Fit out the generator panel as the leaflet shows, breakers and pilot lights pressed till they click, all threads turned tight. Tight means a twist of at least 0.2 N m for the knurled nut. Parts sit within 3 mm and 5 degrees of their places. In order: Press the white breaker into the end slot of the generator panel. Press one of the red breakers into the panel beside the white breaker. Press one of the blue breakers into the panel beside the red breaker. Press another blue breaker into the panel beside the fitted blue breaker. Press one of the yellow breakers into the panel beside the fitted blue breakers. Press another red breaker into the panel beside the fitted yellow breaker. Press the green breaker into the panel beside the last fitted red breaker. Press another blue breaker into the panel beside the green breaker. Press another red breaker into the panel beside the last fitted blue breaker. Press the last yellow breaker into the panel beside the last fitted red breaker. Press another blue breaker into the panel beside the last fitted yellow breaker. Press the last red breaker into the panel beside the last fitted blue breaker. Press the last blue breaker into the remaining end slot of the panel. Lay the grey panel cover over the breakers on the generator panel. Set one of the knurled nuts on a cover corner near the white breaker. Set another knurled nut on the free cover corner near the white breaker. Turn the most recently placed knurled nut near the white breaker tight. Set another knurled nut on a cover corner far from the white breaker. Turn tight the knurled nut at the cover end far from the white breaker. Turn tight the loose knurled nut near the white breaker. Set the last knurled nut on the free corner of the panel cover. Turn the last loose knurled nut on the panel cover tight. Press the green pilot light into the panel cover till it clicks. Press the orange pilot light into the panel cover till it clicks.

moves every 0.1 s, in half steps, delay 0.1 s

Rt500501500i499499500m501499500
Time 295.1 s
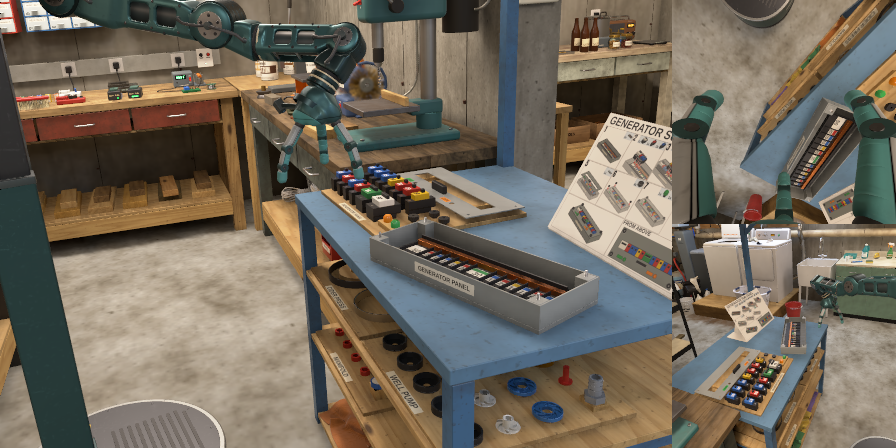C519 R488583564500600500589500546148t500416653i573542653m427542653e441513590

Rt500504500i494496501m506496501
Rt500519505i480489505m520489505
Rt500520505i480489505m520489505
Rt500518504i483490503m517490503
Rt500510501i489493500m511493500
Rt500507500i492495499m508496499
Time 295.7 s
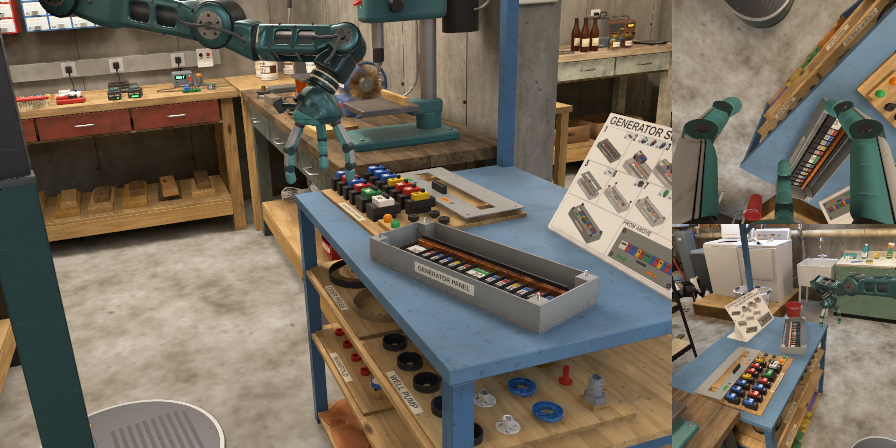C519 R488583564500600500589500546102t500439658i550529658m450529658e441513590

Rt500506499i493496499m507496499
Rt500508498i494496498m506496498
Rt500510497i494497498m506497498
Rt500511496i495497497m505497497
Rt500509496i495497497m505497497
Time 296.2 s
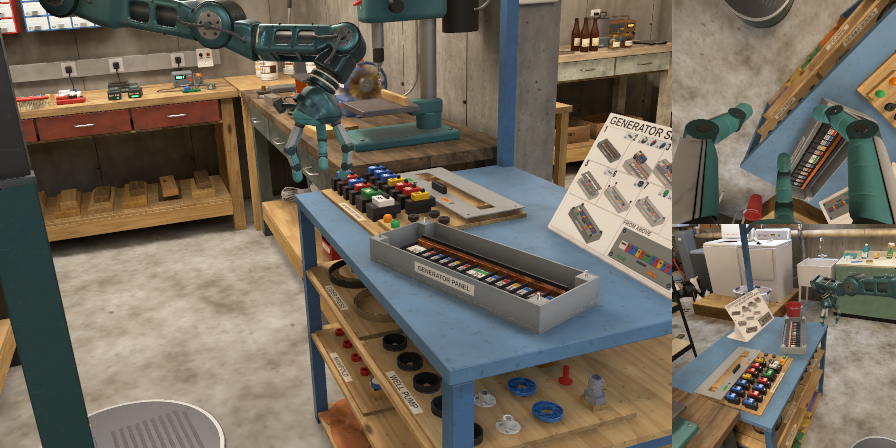C519 R488583564500600500589500546076t500453655i539523655m461523655e441513590

Rt500505498
hold
B504500500
B515500500
B529500500
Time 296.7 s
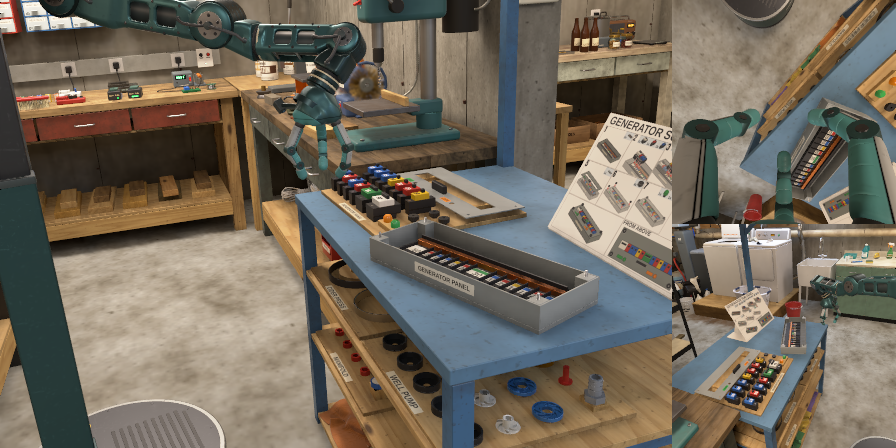C519 R489583564500600500589500546064t500459652i535520652m465520652e443513591

B543500501
B554500501
B561500501
B563500501
B561500501
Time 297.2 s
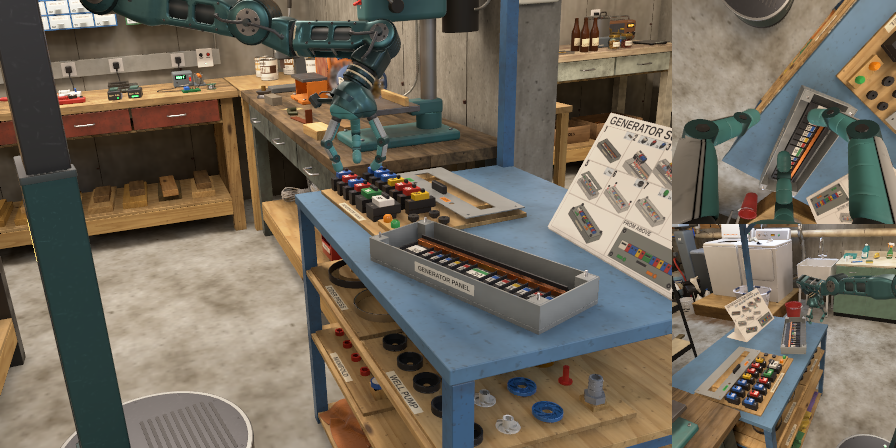C519 R512583577500600500588500547064t500459652i535520652m465520652e468513605

B554500501
B544500501
B532500501
B518500500
hold
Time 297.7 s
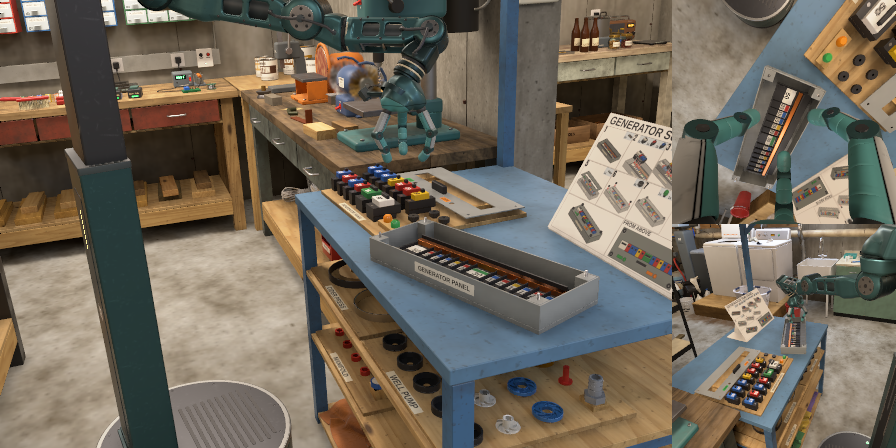C519 R533583589500600500588501547064t500459652i535520652m465520652e486513615

hold
hold
hold
hold
hold
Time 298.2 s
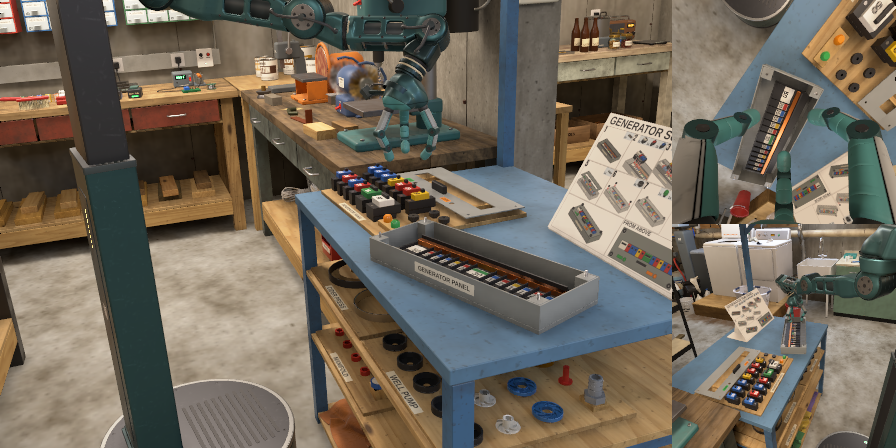C519 R532583588500600500588500547064t500459652i535520652m465520652e486513614

hold
hold
hold
hold
hold
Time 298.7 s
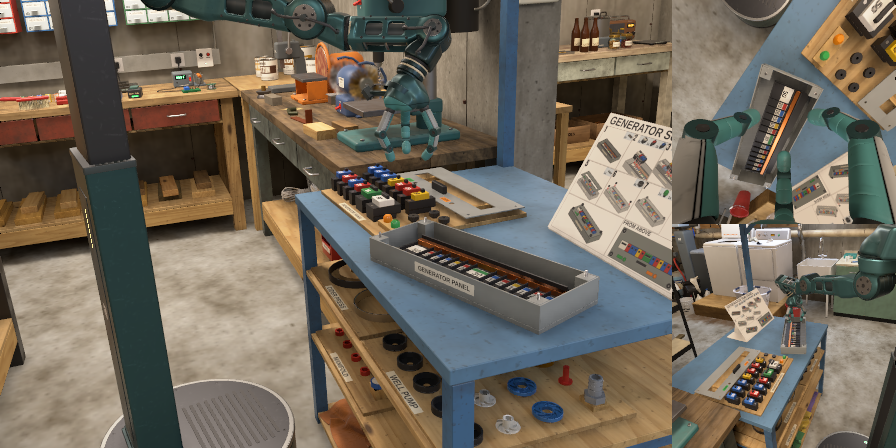C519 R533583588500600500588500547064t500459652i535520652m465520652e486513614

R521502494497496491500t500502500i498499500m502499500
R535504488492492479500t500506499i492496499m508496499
R538502486491490474500t500502500i497498500m503498500
R533500489490492472500t500499500i501501500m499501500
R532494491489494469500
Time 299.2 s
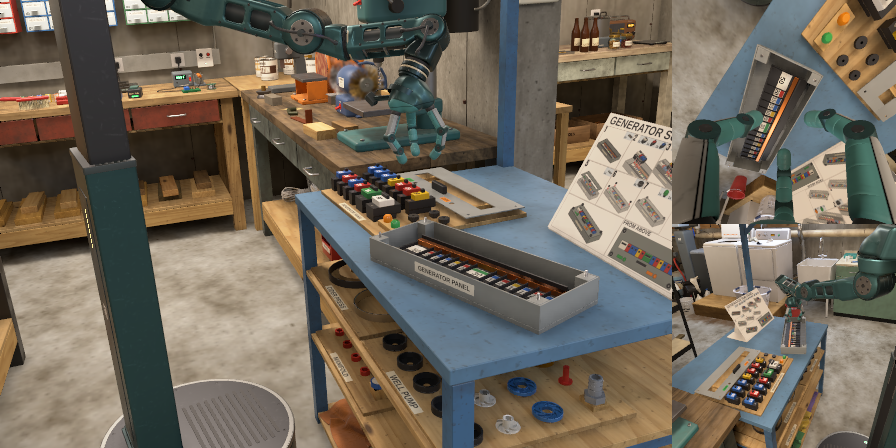C519 R540583586514599496585490552055t500463652i531518652m469518652e482525616

R525496495489496469500
R521492500489500469500
R513490506491502468500
R505488510494506467500
R496492513494508465500
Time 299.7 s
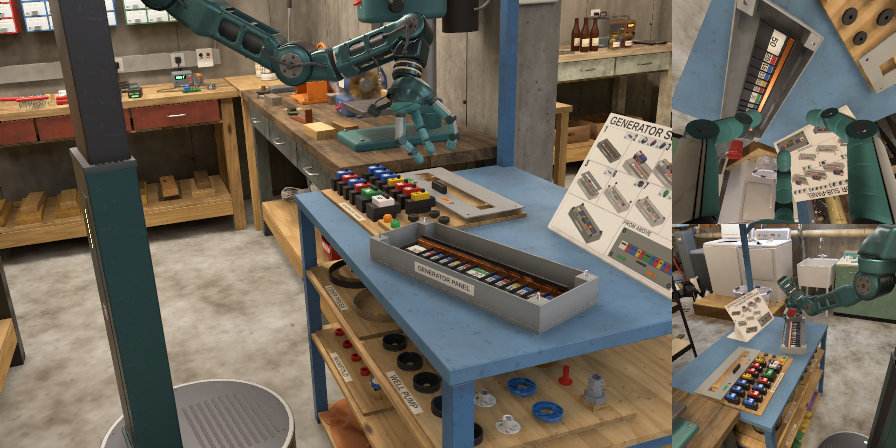C519 R546581585541590487579472554061t500461652i534519652m466519652e473542619

R487496521499512464500
R479504529503516463500
R484512539514526462500
R495518549528534465500
R524516558547542469500
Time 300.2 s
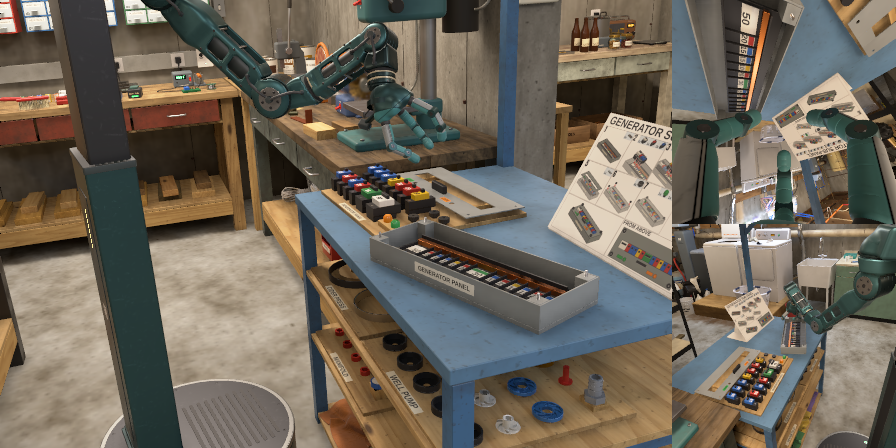C519 R543581593565573481574445539061t500461652i534519652m466519652e460558625

R545514564564550476500
R548518567574554489500
R534524567577556501500
R511530566572560510500
R490536566569562515500
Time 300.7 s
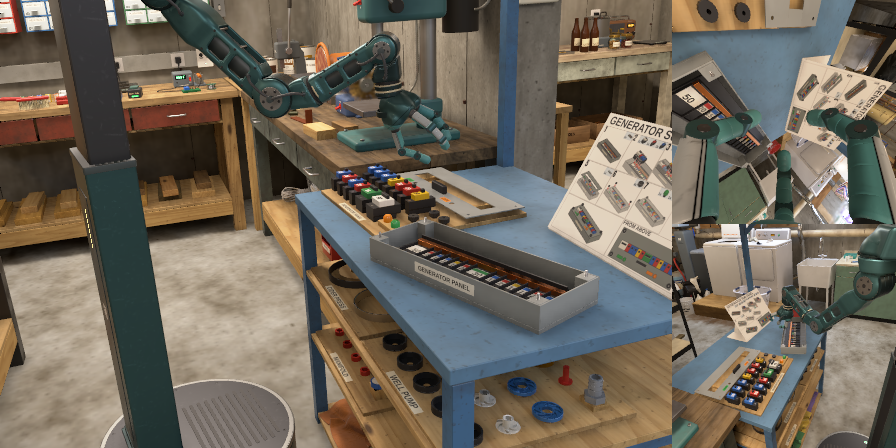C519 R552587610567574490567434466061t500461652i534519652m466520652e464554624

R480540565564566516500
R473542561560572516500
R470542558554576516500
R465542554547580517500
R459546552540582519500
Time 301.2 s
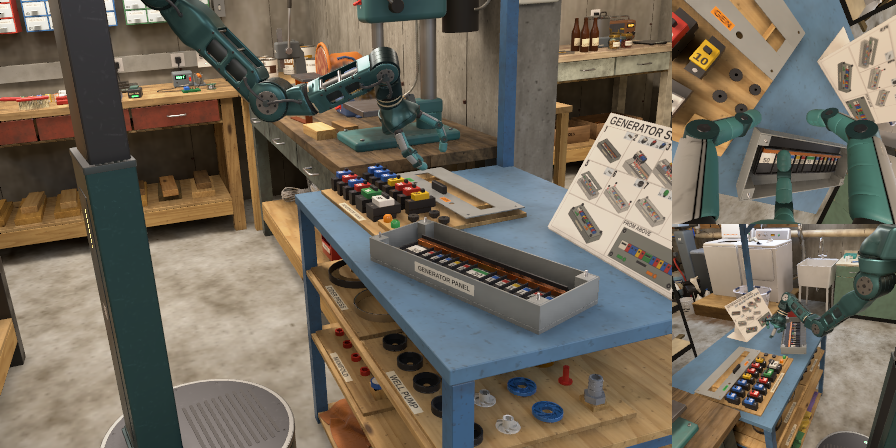C519 R546597626551586494530476408061t500461652i534519652m466520652e457560627

R454548553533584523500
R450548554526584525500
R446550554519584527500
R447548551513576527500
R452544546507562525500
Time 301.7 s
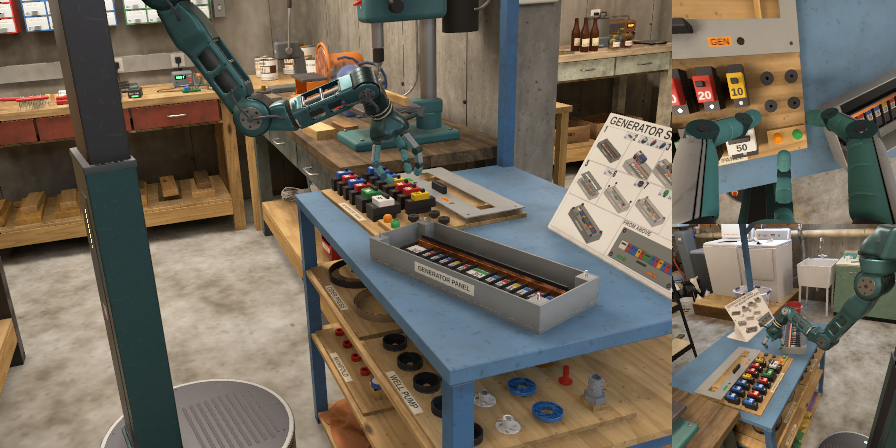C519 R532610640524596487459498409061t500461652i534519652m466520652e446568636

R464536537502544521500
R471526527499528516500
R485512514500514508500
hold
hold
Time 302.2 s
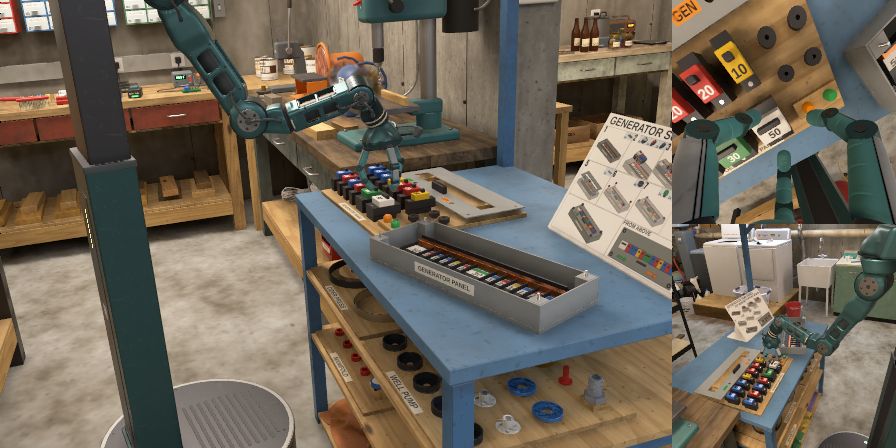C519 R524617647506599484435492425061t500461652i534519652m466520652e445569639

R500500500
R500502500
R496510501
R494520500498498499500
R494532500
R496538501
